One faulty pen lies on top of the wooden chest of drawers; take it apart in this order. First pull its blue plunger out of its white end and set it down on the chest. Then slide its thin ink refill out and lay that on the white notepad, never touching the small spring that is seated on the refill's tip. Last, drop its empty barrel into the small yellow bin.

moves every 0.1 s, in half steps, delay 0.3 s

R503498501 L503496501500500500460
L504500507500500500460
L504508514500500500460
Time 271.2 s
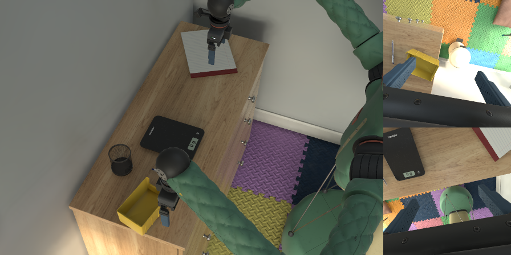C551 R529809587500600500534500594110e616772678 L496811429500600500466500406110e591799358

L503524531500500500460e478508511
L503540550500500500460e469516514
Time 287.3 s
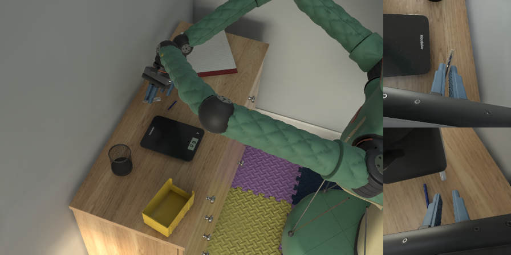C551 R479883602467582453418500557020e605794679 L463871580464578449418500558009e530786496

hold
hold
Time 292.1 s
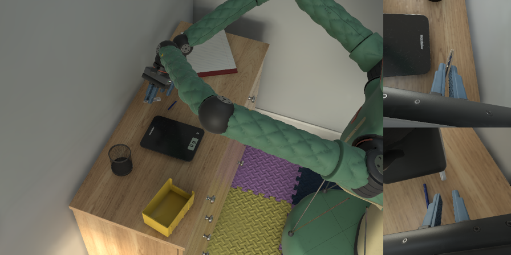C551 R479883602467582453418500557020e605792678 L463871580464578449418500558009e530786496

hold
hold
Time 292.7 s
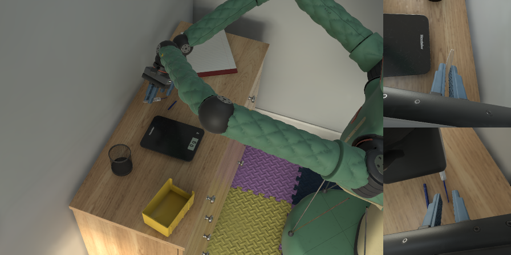C551 R479883602467582453418500557020e605792678 L463871580464578449418500558009e530786496

R496518486503504498500e473528483
R496510490503504498500
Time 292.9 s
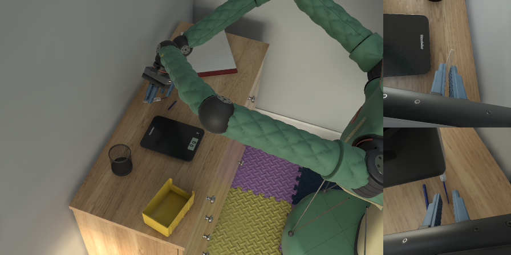C551 R478884601468583454419500558020e605793678 L463871580464578449418500558009e530786496

R499504494
hold
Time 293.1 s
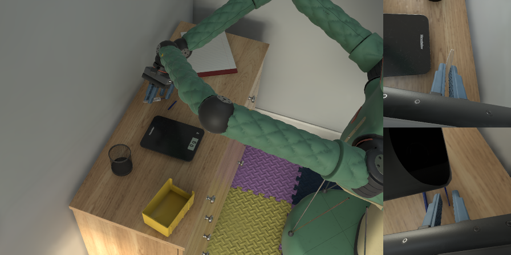C551 R478886600468583455419500559020e603795677 L463871580464578449418500558009e530786496

hold
R502496499500500500480
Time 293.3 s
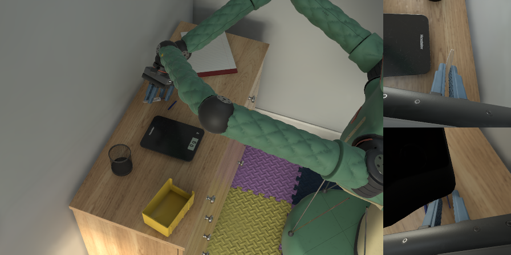C551 R477888600468584456420500560020e602795676 L463871580464578449418500558009e530786496

hold
hold
hold
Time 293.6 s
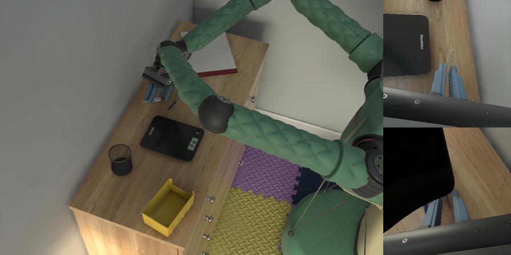C551 R477888599468584457420500560020e602795676 L463871580464578449418500558009e530786496

hold
hold
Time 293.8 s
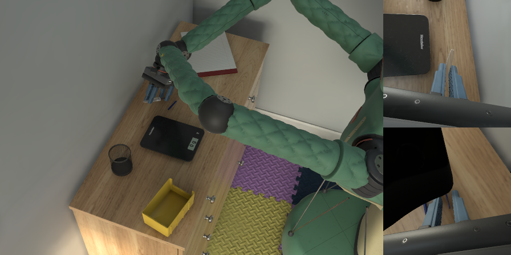C551 R477888599468584457420500560010e602795676 L463871580464578449418500558009e530786496

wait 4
L495488489
L489480478
L480470468
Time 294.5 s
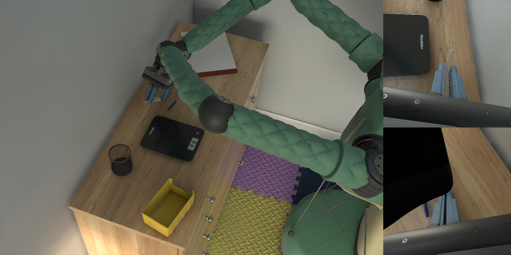C551 R477888599468584457420500560001e602795676 L463871580464578449418500558009e530786496

L474464462
L471460457
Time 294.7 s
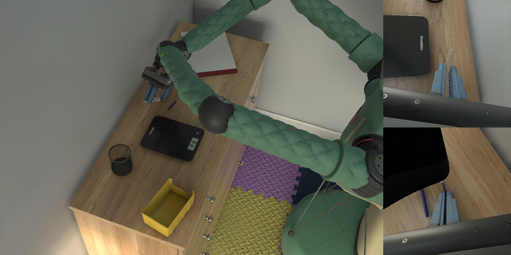C551 R477888600468584457420500560001e602795676 L462870579464578449418500558009e530786495

L473460456e500498484
L479462447502500499500e499494475
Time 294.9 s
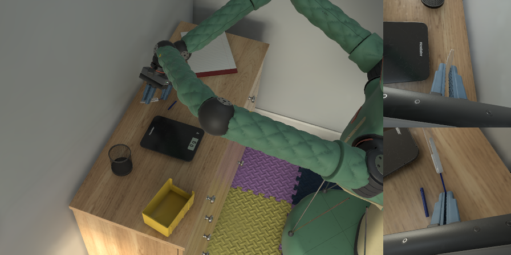C551 R477888599468584457420500560001e602795676 L460867575464578449418500558009e530785493

R503494501 L487464433e498494454
R505484504 L506478414505500497500e494498426
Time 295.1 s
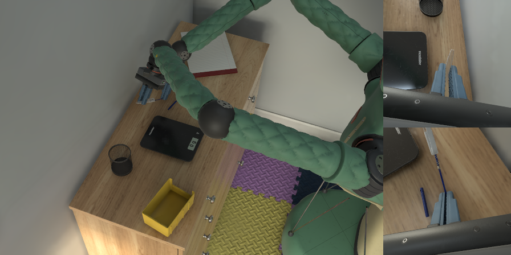C551 R477888600468584457420500560001e602795676 L458864572464579449418500558009e530784489

R509474511503496498500 L522490398509500495500e497498403
R521462534507488496500 L531496390510500494500e501500391
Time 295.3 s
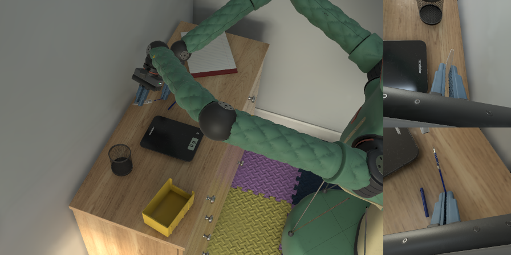C551 R477888600468584457420500560001e602795676 L455860566465579450418500558009e530781485

R536460562512482493500 L534496388509498492500e506504391
R548470590517476490500 L534496390507498493500e510508393
